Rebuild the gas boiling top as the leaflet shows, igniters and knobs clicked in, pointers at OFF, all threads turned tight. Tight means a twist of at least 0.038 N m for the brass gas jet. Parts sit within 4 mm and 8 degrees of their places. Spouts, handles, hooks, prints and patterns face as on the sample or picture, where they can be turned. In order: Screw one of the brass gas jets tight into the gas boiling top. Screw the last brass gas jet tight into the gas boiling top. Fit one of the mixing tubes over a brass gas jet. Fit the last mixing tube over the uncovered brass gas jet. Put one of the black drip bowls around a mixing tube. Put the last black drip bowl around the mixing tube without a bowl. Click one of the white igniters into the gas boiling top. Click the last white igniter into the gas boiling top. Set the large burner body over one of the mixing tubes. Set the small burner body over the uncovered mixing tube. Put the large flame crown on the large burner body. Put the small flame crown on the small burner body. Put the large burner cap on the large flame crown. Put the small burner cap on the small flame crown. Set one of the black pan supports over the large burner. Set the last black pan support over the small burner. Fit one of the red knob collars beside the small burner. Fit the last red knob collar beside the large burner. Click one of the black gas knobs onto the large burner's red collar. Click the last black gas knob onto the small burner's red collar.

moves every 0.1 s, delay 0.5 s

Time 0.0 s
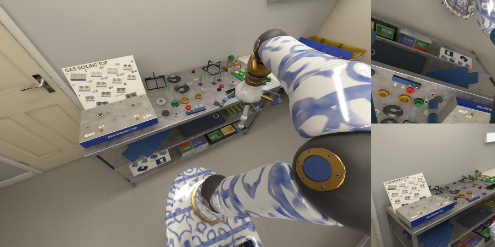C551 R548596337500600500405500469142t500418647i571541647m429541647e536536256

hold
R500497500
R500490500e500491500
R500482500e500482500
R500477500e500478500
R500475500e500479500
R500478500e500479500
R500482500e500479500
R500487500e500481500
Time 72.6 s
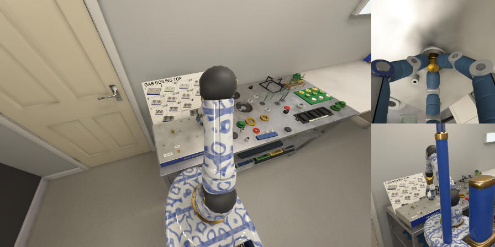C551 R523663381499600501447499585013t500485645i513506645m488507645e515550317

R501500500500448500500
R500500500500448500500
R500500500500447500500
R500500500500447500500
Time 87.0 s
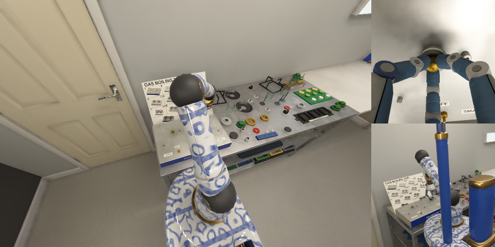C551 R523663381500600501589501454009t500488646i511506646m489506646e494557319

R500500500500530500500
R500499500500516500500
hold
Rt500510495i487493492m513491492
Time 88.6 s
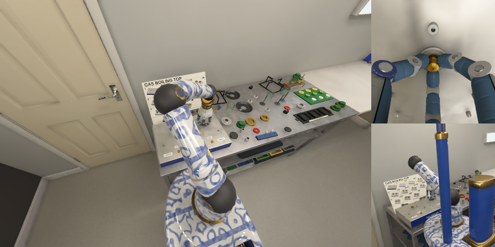C551 R523663381499600501479501402014t500485647i513508646m487507647e482565320

R500500500500491500500
R500500500500480500500
R500500500500469500500
R500499500500460500500
R500499499500457500500e511492498
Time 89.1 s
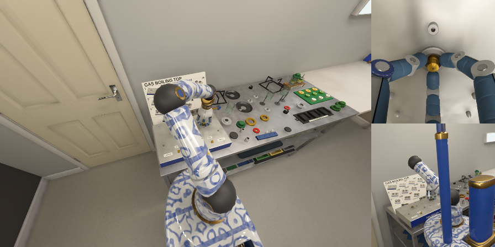C551 R523663381499600501479501402020t500482647i515509646m484509647e482565320

R500500500500456500500
R500500500500455500500
R501499500500456500500
R501499500500456500500
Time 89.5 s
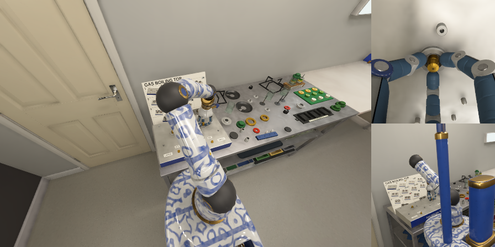C551 R523664381499600501508501400021t500482647i516509646m484509647e485563320

R500500500500458500500
R500500500500466500500
R500500500500475500500
R500499500501487500500
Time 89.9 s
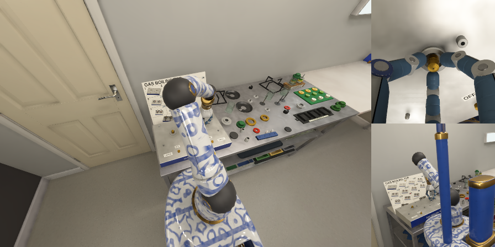C551 R523663380499600500569501427021t500482647i516509647m484509647e490559319

hold
R500500499500500500500
hold
R500500500
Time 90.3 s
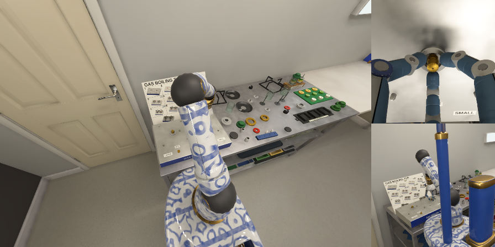C551 R523663380499600500598501480021t500482647i516509647m484509647e496556319

hold
Rt500505500i496498500m505498500
hold
Rt500505500i496497500m505497500
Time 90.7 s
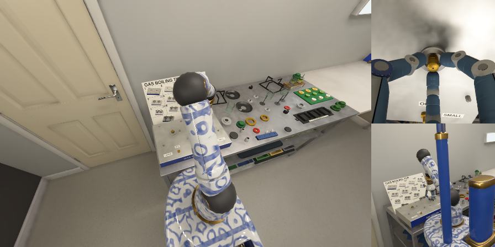C551 R523663380500600501600500492021t500482647i516509647m484509647e497555318

Rt500505500i496497500m505497500
Rt500501499i499499499m501499499
Rt500507496i492496495m508495494
Rt500513493i485491490m516491489
Rt500517491i480489487m520488486
R500499500500505500500
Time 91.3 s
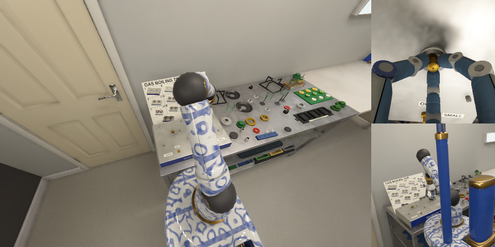C551 R523663380500600501600500492014t500485647i513508647m488507647e497555318

R500499500500514500500
R501499500500525500500m519489488
R501499500500536500500i482489488
R500499500500542500500
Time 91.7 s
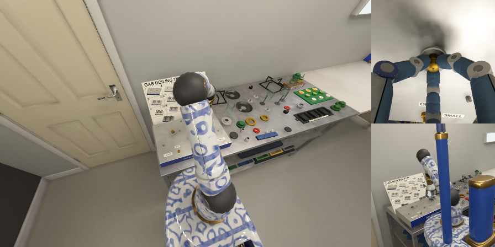C551 R523663380500600501600500492009t500487646i511507646m489506646e497555318

R500499500500544500500
R501499500500544500500
R501499500500544500500e483511502
R501499500500544500500
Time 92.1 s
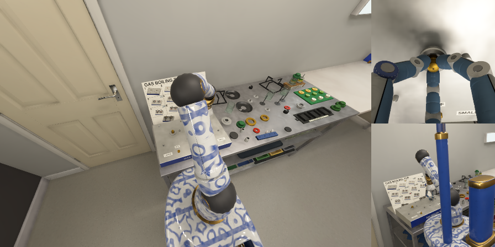C551 R523663380499600501593501464009t500488646i511507646m490506646e496556318

R500499500500544500500
R501499500500539500500
R501499500500530500500
R501499500500519500500
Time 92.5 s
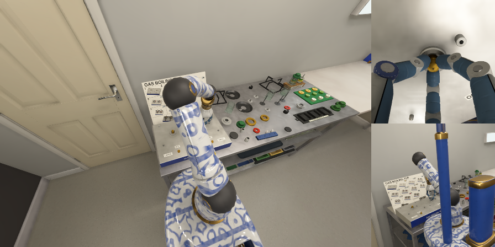C551 R523663380499600501550501413009t500488646i511506646m490506646e490559319

R501499499500508500500
hold
hold
Rt500508496i491494495m510494494
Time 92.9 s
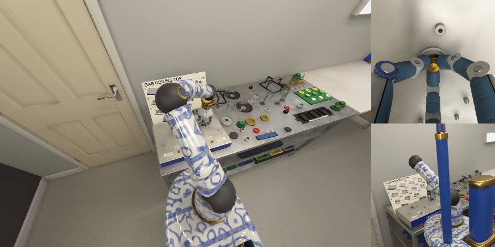C551 R523664381499600501491501400009t500488646i511507646m489506646e483564320

Rt500501500i499500500m501500500
Rt500499500i501500500m499500500
Rt500499500i501501500m499501500
R500500500t500498499i502501499m499501499
Rt500498499i502501499m499501499
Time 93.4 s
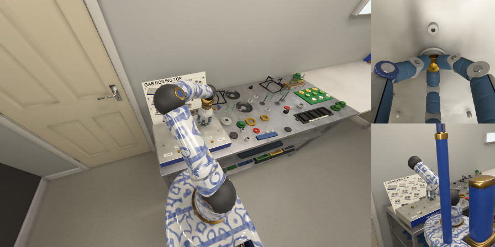C551 R523664380499600501479501402009t500488646i511507646m489506646e482565320

Rt500497500i503502500m498502500
Rt500498500i501501500m498501500
Rt500498500i501500501m498501500
Ri501500501
R500499500500495500500m499501500
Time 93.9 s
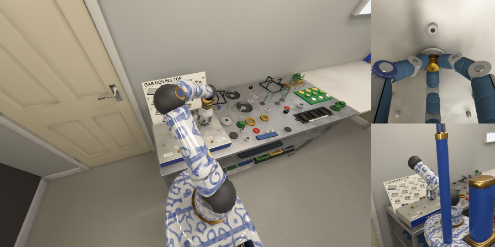C551 R523663381499600501479501402014t500485647i512508646m487507647e482565320

R500499500500486500500i501500500
R500500500500475500500
R500500500500464500500
R500500500500458500500
R500499500500456500500
